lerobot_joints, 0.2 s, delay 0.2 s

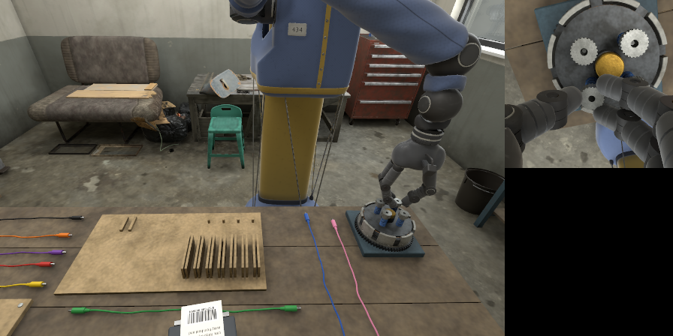R joints 106 -2 -118 95 -60 13 -70, 689 199 119, 1 1 -100, -24 -97 -1, 11, tips 0 -18 177, 15 16 178, -15 15 177. Torso joints 732. Base. Camera 1228 -190 579, -82 -1 -57, -2 100 1
{"j1.pos": 106.0, "j2.pos": -2.1, "j3.pos": -118.3, "j4.pos": 94.8, "j5.pos": -59.7, "j6.pos": 12.7, "j7.pos": -69.5, "grip.pos": 7, "thumb_x.pos": 0.0, "thumb_y.pos": -17.8, "thumb_z.pos": 176.6, "index_x.pos": 15.2, "index_y.pos": 16.2, "index_z.pos": 178.2, "middle_x.pos": -15.2, "middle_y.pos": 15.3, "middle_z.pos": 177.5, "t1.pos": 732.5, "forward.pos": 0.0, "left.pos": 0.0, "turn_left.pos": 0.0}

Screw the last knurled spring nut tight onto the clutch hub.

{"j1.pos": 102.8, "j2.pos": -0.7, "j3.pos": -114.3, "j4.pos": 94.0, "j5.pos": -64.4, "j6.pos": 10.0, "j7.pos": -29.2, "grip.pos": 0, "thumb_x.pos": 0.0, "thumb_y.pos": -9.8, "thumb_z.pos": 173.3, "index_x.pos": 15.2, "index_y.pos": 9.1, "index_z.pos": 175.8, "middle_x.pos": -15.2, "middle_y.pos": 10.5, "middle_z.pos": 175.6, "t1.pos": 733.5, "forward.pos": 0.0, "left.pos": -0.1, "turn_left.pos": 0.0}
